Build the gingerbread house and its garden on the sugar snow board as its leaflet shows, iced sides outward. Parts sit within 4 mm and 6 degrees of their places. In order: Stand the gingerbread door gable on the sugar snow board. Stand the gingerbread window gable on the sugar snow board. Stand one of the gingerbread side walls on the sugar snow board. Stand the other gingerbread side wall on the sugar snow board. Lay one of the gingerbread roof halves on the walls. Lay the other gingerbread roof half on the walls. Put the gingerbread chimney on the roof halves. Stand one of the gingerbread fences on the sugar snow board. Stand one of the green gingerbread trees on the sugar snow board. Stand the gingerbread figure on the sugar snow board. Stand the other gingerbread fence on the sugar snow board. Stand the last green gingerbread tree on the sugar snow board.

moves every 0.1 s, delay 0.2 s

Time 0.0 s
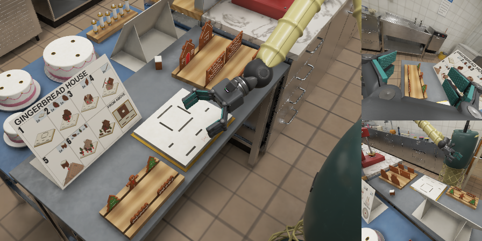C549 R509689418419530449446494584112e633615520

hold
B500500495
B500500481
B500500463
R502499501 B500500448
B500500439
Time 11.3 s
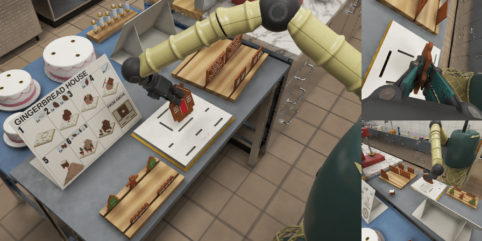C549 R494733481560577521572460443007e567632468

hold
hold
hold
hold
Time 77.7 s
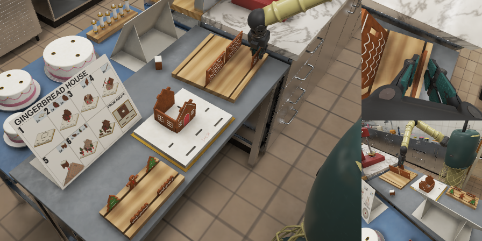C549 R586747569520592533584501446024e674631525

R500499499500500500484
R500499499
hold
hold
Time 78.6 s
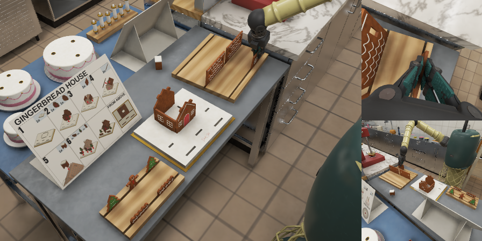C549 R586748569520592533584501446007e674631526

R490464493500498501500e507488493
R478460485501493503500e503484491
R466461478502487505500e499483490
R460467473503481506500e501488492
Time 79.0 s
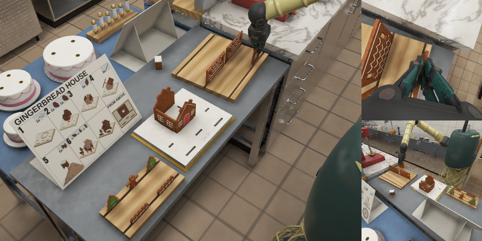C549 R584738568519593533585502447007e677628523

R458473472503478509500e505493495
R458480472502476510500e507499499
R457485472501475511500e506504502
R456489471500474511500e504508504
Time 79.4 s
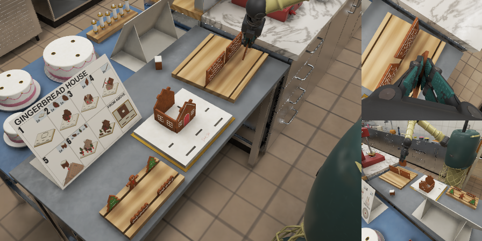C549 R566722556497592539596513475007e678622520

R455492470499474511500e501512507
R455496470498475511500e498515509
R455500470497475511500e495519511
R455505469496474511500e493524514
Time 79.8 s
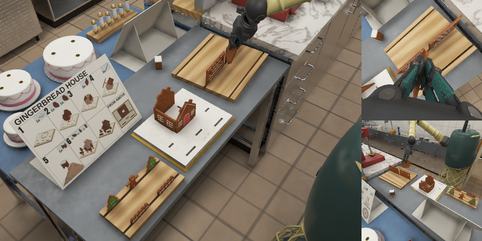C549 R550718545473590534596526507007e678624521

R456509470495474510500e489528516
R458516470494474510500e486534518
R460522471493474510500e484542519
R463529470492475509500e481549520
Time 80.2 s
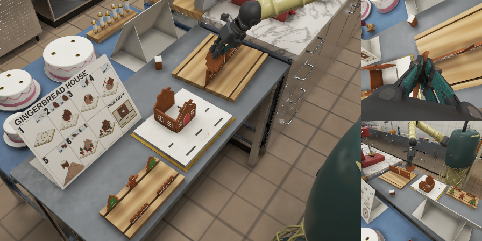C549 R531720531452586515583540539007e673633526

R466534470492477508500e478553519
R469537470494482506500e475547515
R473537471496488504500e473538510
R480529476497493503500e478524505
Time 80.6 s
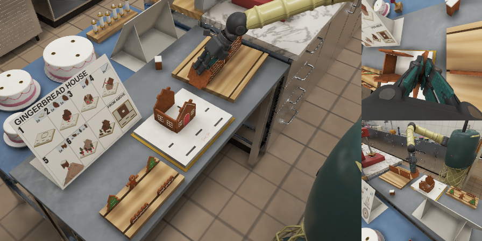C549 R515731518442580486560553560007e664651534

R487520484e484513502
R494510493
hold
R500501499
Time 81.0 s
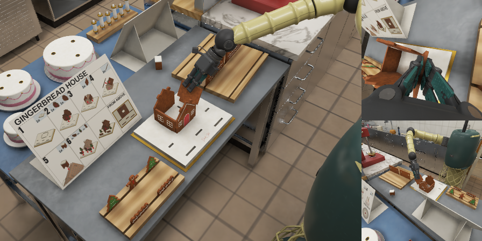C549 R506743508441577476550558564007e654661536

hold
hold
R500500500
hold
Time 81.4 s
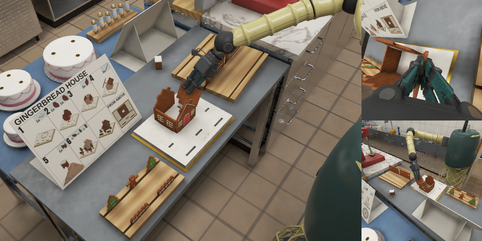C549 R506744508441577476550559564007e653662536

hold
R500500499
R500501497
R500503496
R499503495
R499503495
R499504496
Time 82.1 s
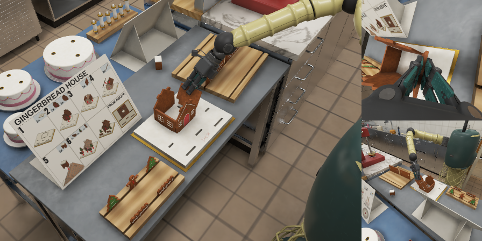C549 R506745507441577476550559564007e653662536

R498504497
R498504498500501500500
R499503499
hold
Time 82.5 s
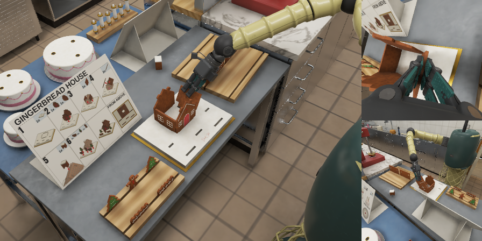C549 R505746505441577476550559564007e652662536

R499500500
R499501500501501501500
R500501499502502502500
R501500498503502502500
